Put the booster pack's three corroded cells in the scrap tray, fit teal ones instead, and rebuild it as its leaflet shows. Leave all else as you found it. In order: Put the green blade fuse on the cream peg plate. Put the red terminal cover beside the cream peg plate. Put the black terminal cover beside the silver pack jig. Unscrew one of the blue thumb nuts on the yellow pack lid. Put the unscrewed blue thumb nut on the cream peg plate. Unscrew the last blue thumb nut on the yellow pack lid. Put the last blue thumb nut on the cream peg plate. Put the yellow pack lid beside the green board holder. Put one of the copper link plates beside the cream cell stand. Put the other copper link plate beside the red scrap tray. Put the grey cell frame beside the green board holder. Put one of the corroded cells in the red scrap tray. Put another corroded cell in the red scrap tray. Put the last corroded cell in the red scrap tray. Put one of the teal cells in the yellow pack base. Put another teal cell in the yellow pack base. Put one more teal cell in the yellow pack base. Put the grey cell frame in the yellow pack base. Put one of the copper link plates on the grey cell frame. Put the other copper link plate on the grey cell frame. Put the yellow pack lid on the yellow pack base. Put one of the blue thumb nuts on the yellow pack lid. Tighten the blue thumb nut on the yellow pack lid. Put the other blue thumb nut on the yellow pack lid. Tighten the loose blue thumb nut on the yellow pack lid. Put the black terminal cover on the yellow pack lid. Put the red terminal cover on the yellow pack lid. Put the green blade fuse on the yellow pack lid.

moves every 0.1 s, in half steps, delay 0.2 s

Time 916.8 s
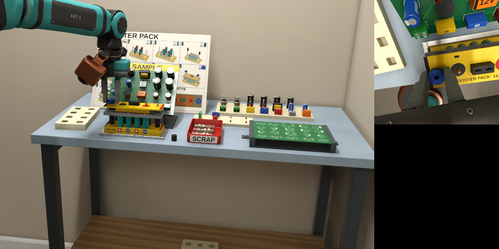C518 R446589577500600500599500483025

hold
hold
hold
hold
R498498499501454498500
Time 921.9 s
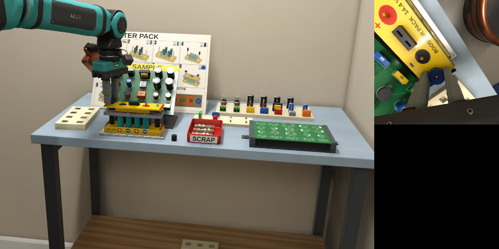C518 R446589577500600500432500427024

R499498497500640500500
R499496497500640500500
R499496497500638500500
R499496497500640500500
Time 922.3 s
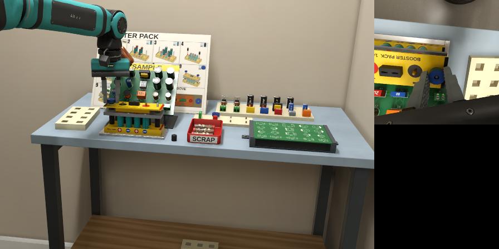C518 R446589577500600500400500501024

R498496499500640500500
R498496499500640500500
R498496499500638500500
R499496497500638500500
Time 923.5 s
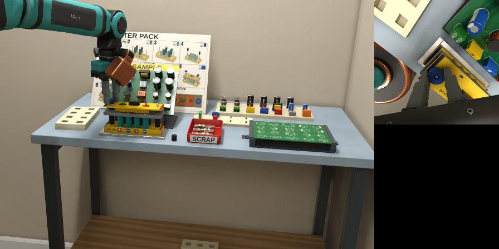C518 R446589577500600500580500559024

R498496499500632500500
R498496499500596500500
R499498497502552501510
R499498497502518501508
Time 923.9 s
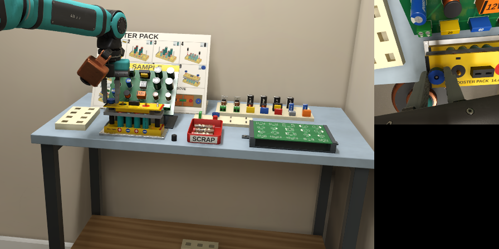C518 R446589577500600500599500483024

hold
hold
hold
hold
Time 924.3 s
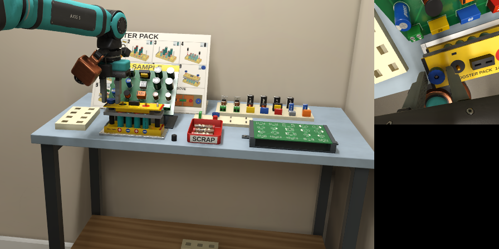C518 R446589576500600500598500479032

hold
R500498500500454500500
R500498500500408500500
R500498500499370497500
R499498497501362498500
R499496497501360498500
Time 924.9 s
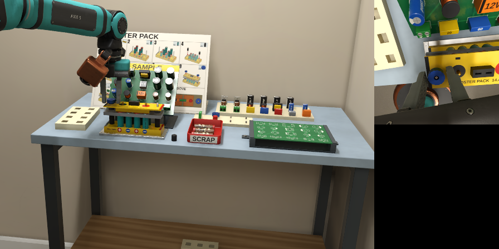C518 R447589577500600500598500521032

R499496497500360500500
R499498497500360500500
R499498497501362498500
R499498497501362498500
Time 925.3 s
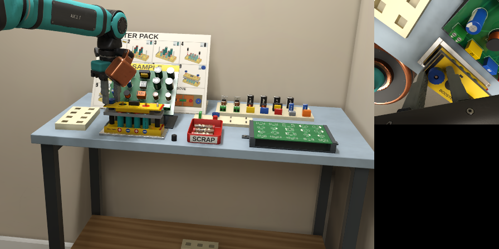C518 R447589577500600500551500586032

R499496497501362498500
R498498499500360500500
R498498499500360500500
R499498497500360500500
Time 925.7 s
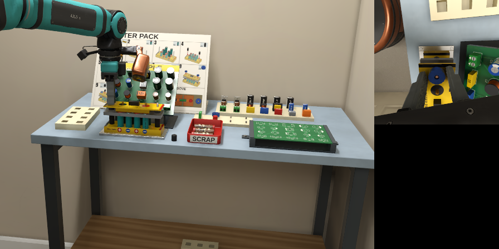C518 R446589577500600500471500596032

R499498497501360498500
R499498497501362498500
R499498497500362500500
R499498497500362500500
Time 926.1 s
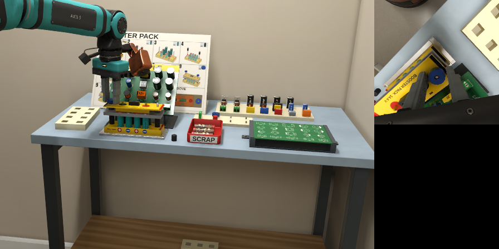C518 R446589577500600500410500543032

R499498497500360500500
R498498499500360500500
R498496499500360500500
R500498500500360500500
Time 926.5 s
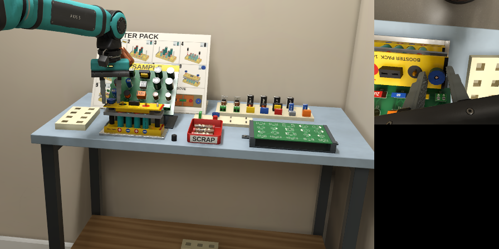C518 R446589576501600500407501462032

R501498498500360500500
R499498497500360500500
R499498497498362499500
R499498497498362499500
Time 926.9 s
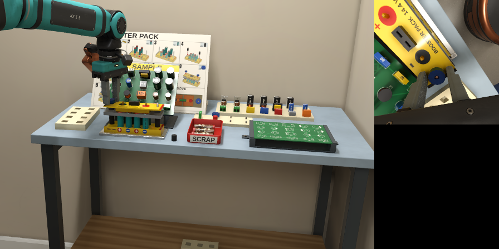C518 R446589577501600500466501406032

R501498498498362499500
R499498497499360502500
R499496497500368500500
R498498499500406500500
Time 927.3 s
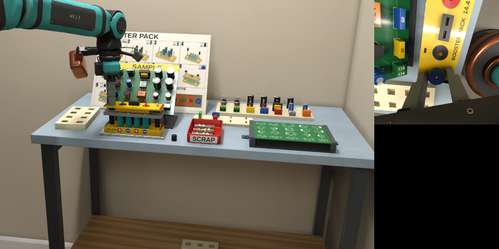C518 R446589577500600500546500411032

R498498499500450500489
R498498499498482499500
hold
hold
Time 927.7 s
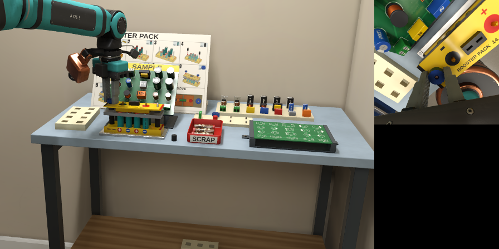C518 R446589577500600500579500438024

R501498498500500500496
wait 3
R499498497500544500500
R499498497500590500500
R499498497500628500500
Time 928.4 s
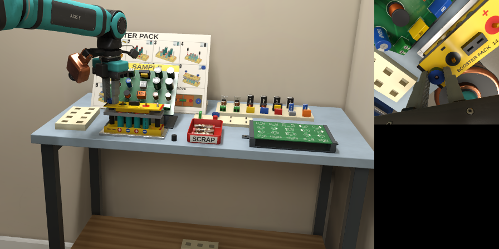C518 R446589577500600500577500436024

R499498497500636500500
R499498497500638500500
R499498497500638500500
R501498498500638500500
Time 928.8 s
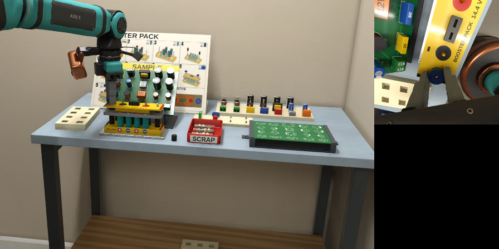C518 R446589577500600500520500402024

R501498498502638501500
R501498498502638501500
R499498497500636500500
R499498497500636500500
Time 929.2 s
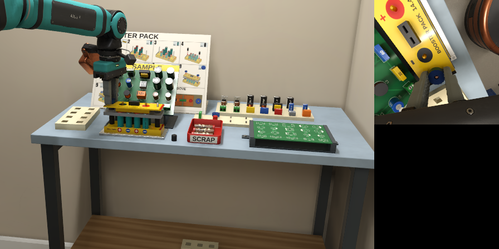C518 R446589577500600500441500419024

R499498497500636500500
R499498497500638500500
R499498497500638500500
R499498497500640500500
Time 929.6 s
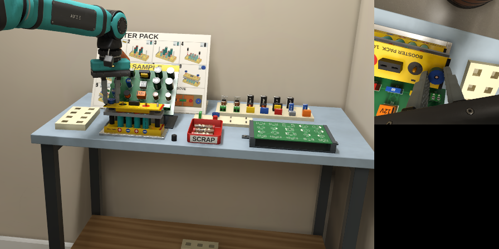C518 R446589577500600500401500486024

R499498497500632500500
R500498500501596498500
R500498500501552498500
R501498498501518498504
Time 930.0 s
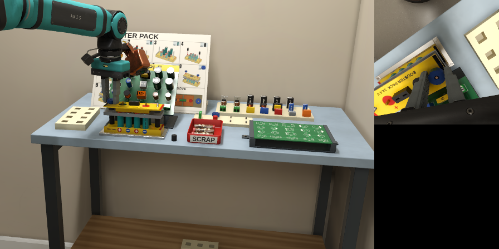C518 R446589576499600500421499561025

R499498497500506500500
hold
hold
R499498497500502500506
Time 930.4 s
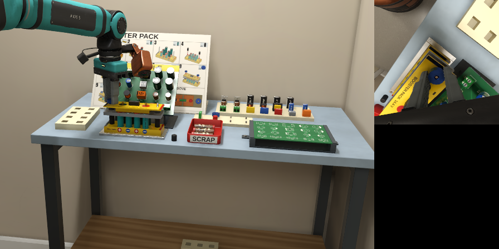C518 R446589577500600500431500572024

hold
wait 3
R499498497500502500510
hold
hold
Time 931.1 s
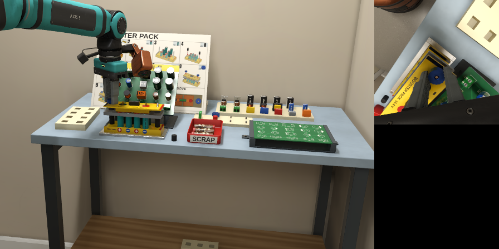C518 R446589577500600500431500572033

hold
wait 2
R498488499
R498472499
R511454497500498500500
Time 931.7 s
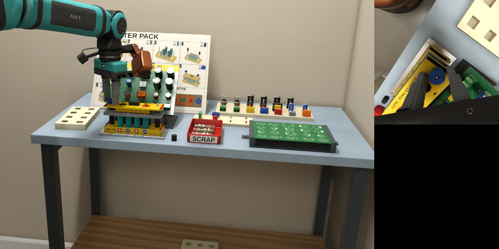C518 R446590577500600500431500573034

R537438495500494500500
R572448491500490500500
R604474489500486500500
R624504487500484500500
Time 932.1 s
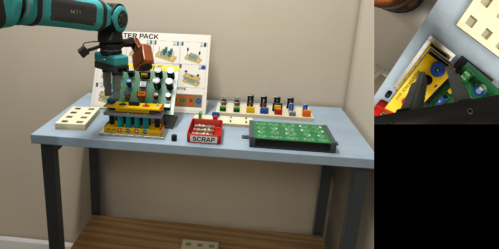C518 R452581576500600500429500571034

R636520486500484500500
R638522489500482500500
R638522493499482497500
R636524507499480497500
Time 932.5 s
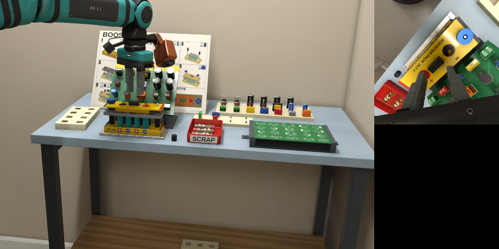C518 R471582575499600500424499565034

R633524525499480497500
R626526546501480498500
R618526564501482498500
R607524580501482498500
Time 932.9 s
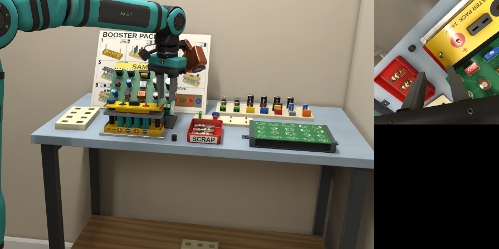C518 R497587578500600500416500554034

R596522593501482498500
R587522603501482498500
R583522608500482500500
R580526605500482500500
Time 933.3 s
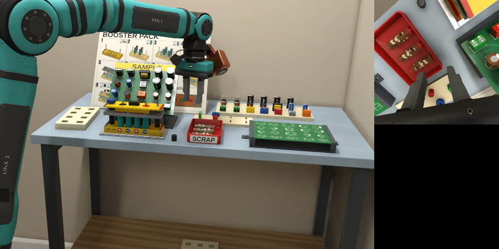C518 R513591591500600500411500546034

R576530597500484500500
R558536577503488499500
R536540547503492499500
R515534519
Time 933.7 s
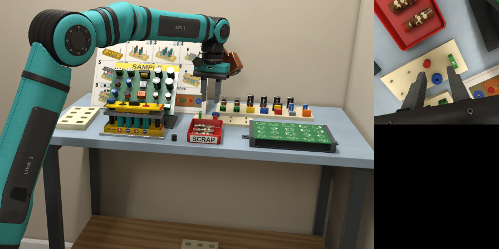C518 R527596609500600499407500537034

hold
hold
hold
hold
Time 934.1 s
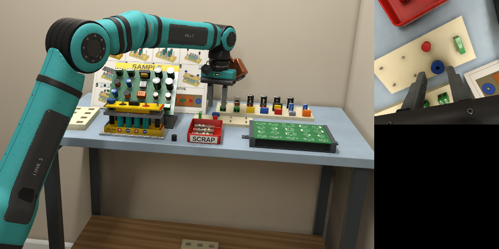C518 R530602613500600500406500534034

R496506499
R494516500
R494526500
R496530501
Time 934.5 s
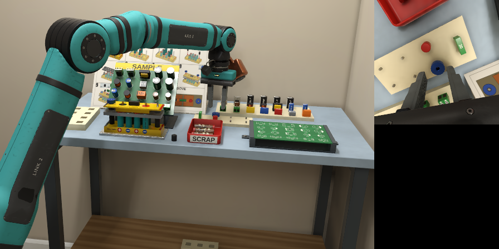C518 R530603613500600500406500534034

R498528499
R499524497
R499514497
hold
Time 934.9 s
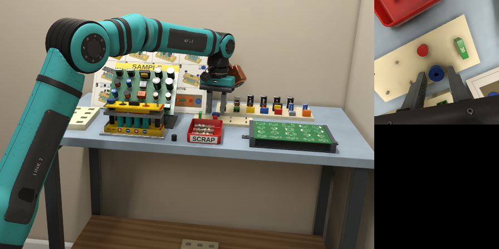C518 R530608614500600500406500534034

hold
hold
R496496499500500500466
hold
hold
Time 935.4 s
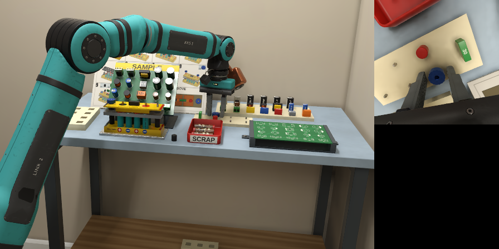C518 R530609614500600500406500534034

hold
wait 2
R499482497
R499462497
R495430494
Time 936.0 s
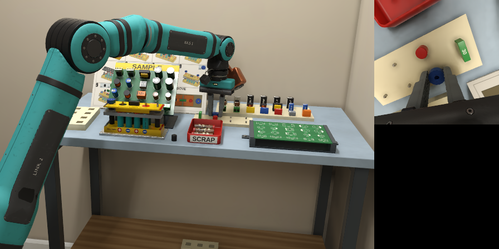C518 R530609614500600500406500534024

R488406490500498500500
R463402470500490500500
R438410449500484500500
R417428430500478500500
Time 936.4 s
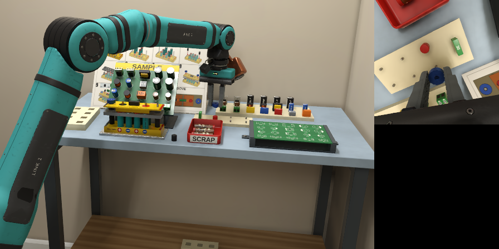C518 R528596612500600500406500533024

R408436421500476500500
R404444417498474499500
R404446417498474499500
R404446417500474500500
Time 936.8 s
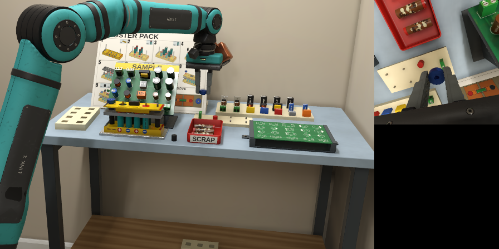C518 R514585600500600500402500519024

R404446417500474500500
R404444417500474500500
R404446419500474500500
R408460421499476502500
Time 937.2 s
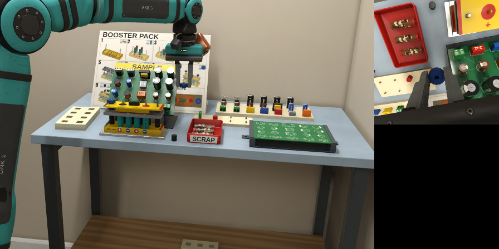C518 R495575584501600500400501502024

R416482427499478502500
R440522450499484502500
R467556473
R488570490
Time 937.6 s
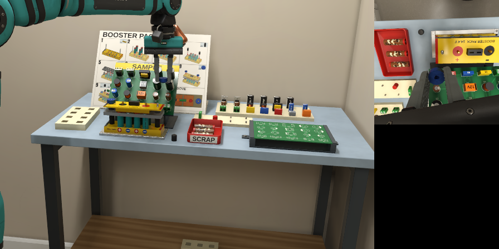C518 R482573573500600500401500489024

R497558497
R497532497
hold
hold
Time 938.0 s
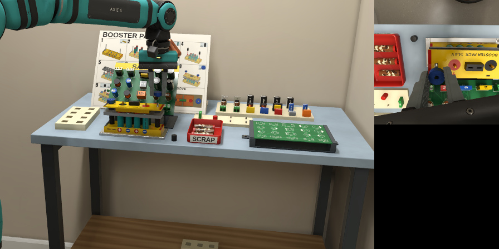C518 R482583572500600500401500489024

hold
R499506496
R500516494
R500526494
R499526497
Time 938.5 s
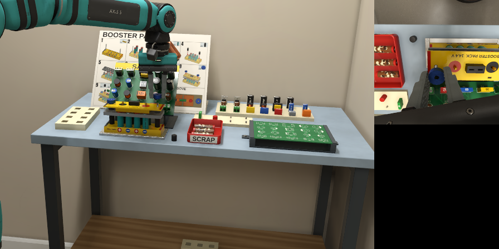C518 R482585572500600500401500489024

R499518497
hold
hold
R499498497501544498500
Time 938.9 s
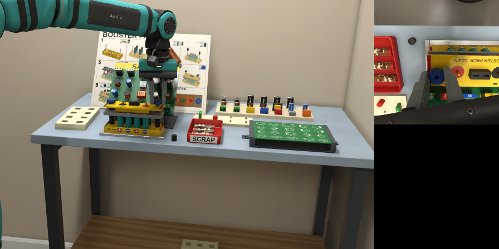C518 R482588572500600500401500489024

R499498497500590500500
R499498497500628500500
R499498497500636500500
R499498497500638500500
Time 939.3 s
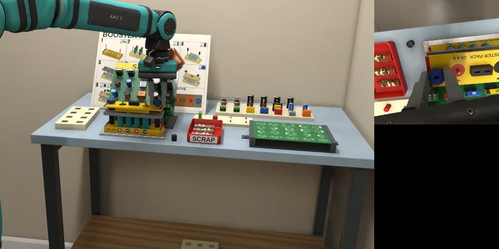C518 R482588572500600500402500519024

R499498497500638500500
R499498497500638500500
R499498497500638500500
R499498497500638500500
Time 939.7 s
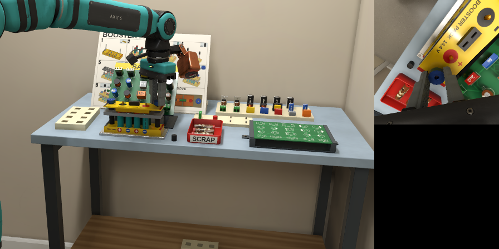C518 R482588572500600500447500585024

R499498497500638500500
R499498497500638500500
R499498497500638500500
R499498497500638500500
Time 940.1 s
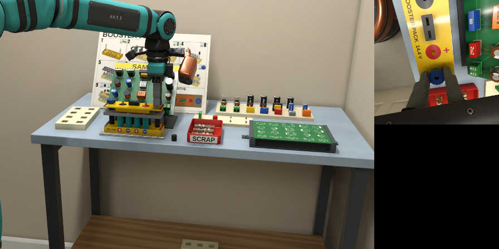C518 R482588572500600501535499594024

R499498497500638500500
R499498497500638500500
R499498497500638500500
R499498497500638500500
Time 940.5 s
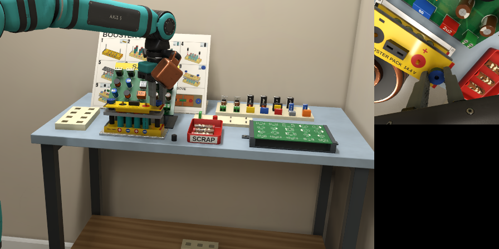C518 R482588572500600501592500538024

R499498497500630500500
R499498497500594500500
R499498497500550500510
R499498497500518500508
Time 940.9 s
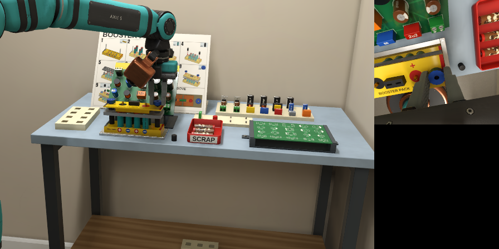C518 R482588572500600500596500471024

R499498497
hold
hold
hold
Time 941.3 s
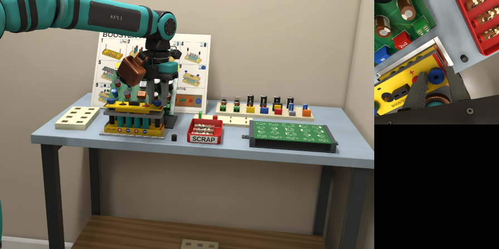C518 R482589572500600500590500457032

hold
R497496497500456500500
R497496497500408500500
R499498497501370498500
R498498499501362498500
R498498499499362497500
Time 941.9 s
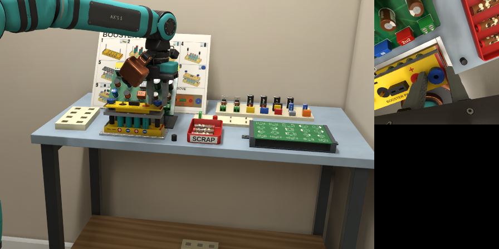C518 R482588571500600500599500487032

R496496499498360499500
R498498499498360499500
R499498497500360500500
R499498497500362500500
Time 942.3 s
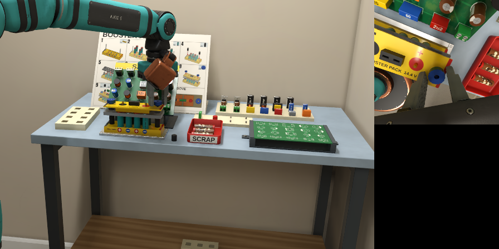C518 R482589572500600500576500565032

R497496497501362498500
R496496499501360498500
R498496499501360498500
R499498497500360500500
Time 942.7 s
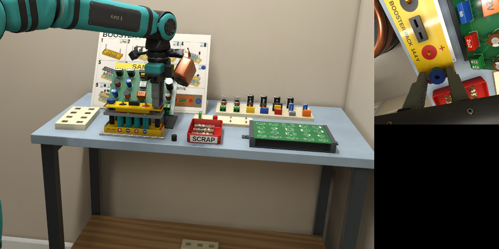C518 R482589572500600500504500600032

R499498497500362500500
R499498497500360500500
R498496499500360500500
R498496499500360500500
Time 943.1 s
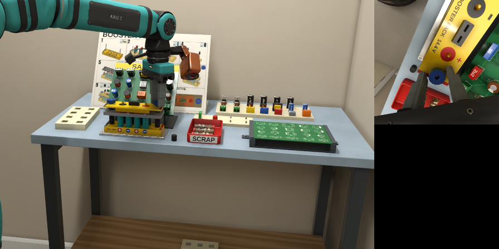C518 R482589572500600500429500570032

R498496499500362500500
R499498497500362500500
R499498497500362500500
R499498497500360500500
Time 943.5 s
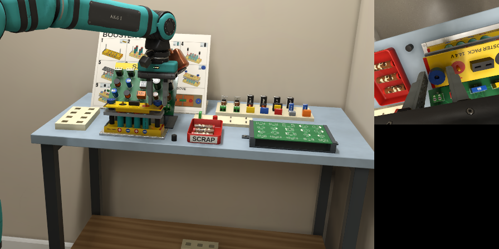C518 R482588572500600500400500495032

R496496499500360500500
R496496499500360500500
R496498499500360500500
R499498497498360499500
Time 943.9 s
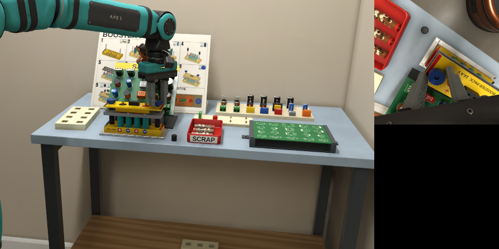C518 R482589572501600500437500423032

R499498497498362499500
R499496497498362499500
R498498499500368500500
R498498499500406500500
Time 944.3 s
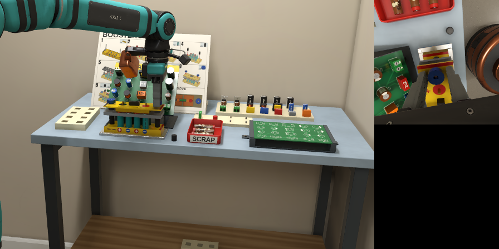C518 R482589572501600500514500401032

R498498499500448500489
hold
R498496499498494499500
hold
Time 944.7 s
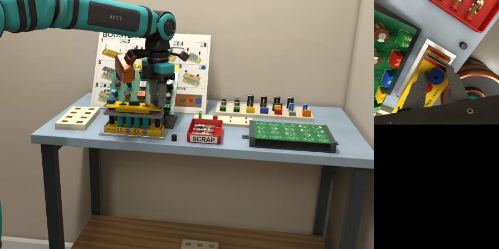C518 R482589572500600501562500422025

hold
R499496497500500500495
hold
hold
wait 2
